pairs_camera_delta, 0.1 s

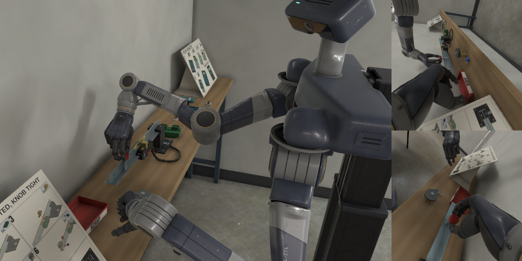R -238 81 1140, -5 90 43, -25 41 -88, 23, tips 15 27 124, 24 66 125, 6 65 125, -10 43 56, -22 42 51. L -192 240 872, -72 53 45, -23 44 -87, 20, tips 15 -22 124, 15 -71 125, 7 -44 74, -10 -40 66, -21 -39 59. Base. Camera 721, 5 -90 -44

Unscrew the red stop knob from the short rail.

R: position x=+1 y=+1 z=+0 rotation rx=-0.9 ry=+23.0 rz=+10.7 grip=+6 thumb thumb_x=+0 thumb_y=-2 thumb_z=+0 index index_x=-1 index_y=+2 index_z=+0 middle middle_x=+0 middle_y=+3 middle_z=+0 ring ring_x=+0 ring_y=+0 ring_z=+0 little little_x=+1 little_y=-1 little_z=+1 | L: position x=+0 y=+0 z=+0 rotation rx=+0.0 ry=+0.0 rz=+0.0 grip=+1 thumb thumb_x=+0 thumb_y=+0 thumb_z=+0 index index_x=+0 index_y=+0 index_z=+0 little little_x=-1 little_y=+0 little_z=+0 | base forward=+0 left=+0 turn_left=+0.0
